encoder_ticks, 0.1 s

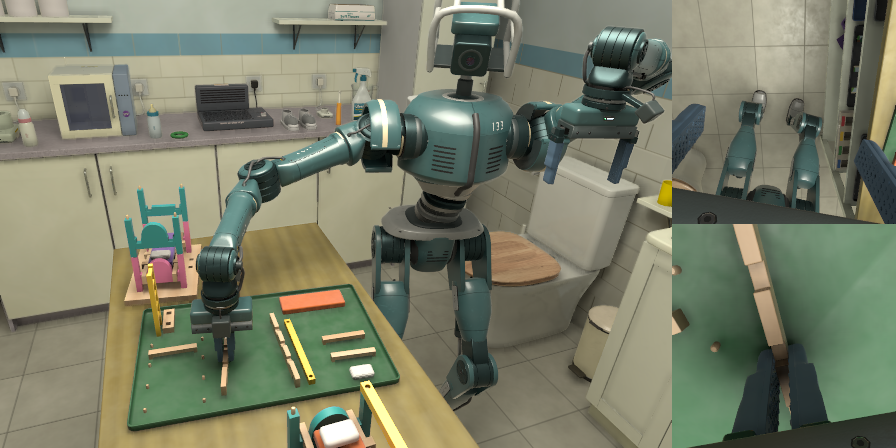R joints 54 67 -58 61 -101 83 -11, 459 -573 27, 0 0 -100, -4 100 0, 9. L joints 134 12 -112 67 -46 98 -130, 477 62 406, 0 0 -100, 0 -100 0, 110. Torso joints 412. Base. Camera 1202 -458 691, -88 11 -45, 11 99 4
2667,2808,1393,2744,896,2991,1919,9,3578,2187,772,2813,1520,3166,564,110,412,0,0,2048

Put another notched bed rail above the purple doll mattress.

2696,2825,1401,2768,895,3034,1927,0,3578,2188,772,2814,1520,3166,564,110,412,0,0,2048
